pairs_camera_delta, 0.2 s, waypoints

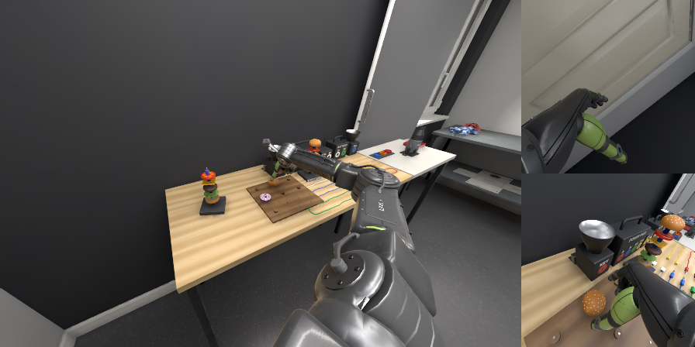R 84 2 844, -31 67 68, 56 -44 70, 58, tips 15 -4 125, 15 94 127, 7 43 75, -10 40 66, -21 39 60. L -518 57 -9, -58 -52 63, 79 -17 58, 96, tips 15 12 123, 21 -106 124, 4 -106 125, -13 -107 122, -28 -104 102. Base. Head -50 31. Camera 519, 0 -86 -52

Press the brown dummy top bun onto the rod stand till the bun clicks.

R: position x=-9 y=+15 z=+15 rotation rx=-0.1 ry=+0.3 rz=-0.5 grip=-4 thumb thumb_x=+0 thumb_y=+4 thumb_z=+0 index index_x=+0 index_y=+3 index_z=-1 middle middle_x=+0 middle_y=+0 middle_z=+0 ring ring_x=+0 ring_y=+0 ring_z=+0 little little_x=+1 little_y=+0 little_z=+0 | L: position x=+0 y=+0 z=+0 | base forward=+0 left=+0 turn_left=+0.0 | head pan=+0.1 tilt=+0.0
